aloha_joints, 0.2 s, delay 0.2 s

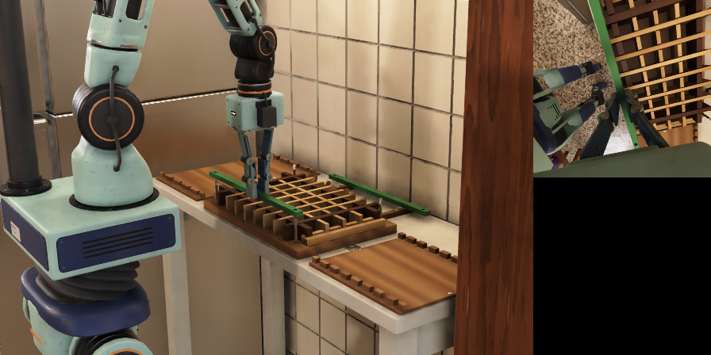R joints 14 10 26 136 -8 34 -73, 344 55 92, 0 1 -100, 100 1 0, 14. Torso joints 424. Base. Camera -465 -1295 590, 50 81 -29, 85 -53 -3
[0.251, 0.183, 0.447, 2.379, -0.131, 0.599, -1.279, 0.10, 0.424, 0.000, 0.000, 0.000]

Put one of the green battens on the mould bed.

[0.246, 0.198, 0.443, 2.375, -0.140, 0.591, -1.272, 0.00, 0.424, 0.000, 0.000, 0.000]
